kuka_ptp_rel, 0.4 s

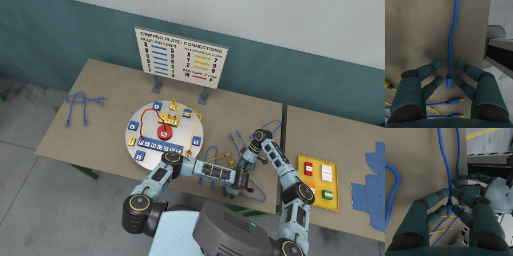R joints 60 24 -75 61 100 -106 -128, 410 -128 840, -67 19 -72, -70 18 70, 1, tips 19 -6 131, 19 11 131, -19 12 130, -19 -10 130. L joints 53 -1 -89 89 53 -91 85, 316 -101 794, 0 0 -100, -100 7 0, 23, tips 19 19 131, 19 -20 131, -19 -20 131, -19 19 131. Torso joints 705. Base. Camera 67 109 1939, 42 5 -91, 27 -96 7

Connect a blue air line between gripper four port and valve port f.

R: GRIP(0.0)
L: GRIP(10.5)
L: SET_thumb({thumb_x -0.1, thumb_y -7.2, thumb_z 0.3})
L: SET_index({index_x 0.0, index_y 7.5, index_z 0.4})
L: SET_middle({middle_x 0.0, middle_y 6.9, middle_z 0.0})
L: SET_ring({ring_x 0.0, ring_y -7.2, ring_z 0.6})
